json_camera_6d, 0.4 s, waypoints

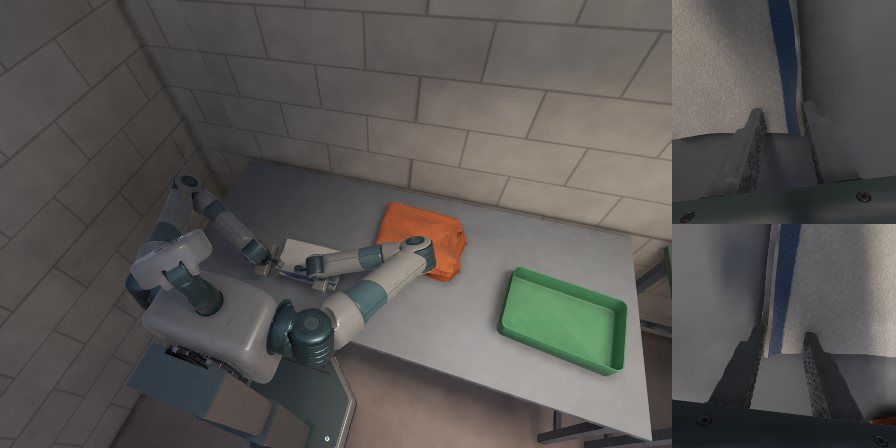R -19 234 1442, 18 34 92, 27 -92 29, 38. L -244 186 1504, 17 35 92, -28 92 -29, 37. Base. Camera 1342, -10 -57 -81
{"right": {"position": [-0.019, 0.234, 1.442], "rotation": [-0.945, -0.199, 0.259, 0.273, -0.917, 0.290], "gripper": 0.038}, "left": {"position": [-0.244, 0.186, 1.504], "rotation": [0.945, 0.206, -0.254, -0.278, 0.915, -0.292], "gripper": 0.037}, "base": [0.000, 0.000, 0.000]}

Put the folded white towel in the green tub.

{"right": {"position": [-0.021, 0.247, 1.444], "rotation": [-0.945, -0.199, 0.259, 0.293, -0.868, 0.401], "gripper": 0.054}, "left": {"position": [-0.246, 0.199, 1.506], "rotation": [0.945, 0.207, -0.255, -0.298, 0.867, -0.399], "gripper": 0.054}, "base": [0.000, 0.000, 0.000]}
